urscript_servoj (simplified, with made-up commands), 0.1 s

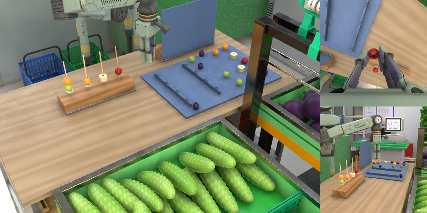R joints 46 111 -70 97 -66 105 15, 692 55 194, 1 0 -100, 67 -74 1, 27. Torso joints 588. Base. Camera 1928 -240 934, -76 21 -61, 27 96 -1
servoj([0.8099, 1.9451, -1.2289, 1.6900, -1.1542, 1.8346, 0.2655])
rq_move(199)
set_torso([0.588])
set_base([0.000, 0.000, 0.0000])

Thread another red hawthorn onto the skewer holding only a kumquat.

servoj([0.9699, 1.9479, -1.1715, 1.7259, -1.1188, 1.8751, 0.2717])
rq_move(206)
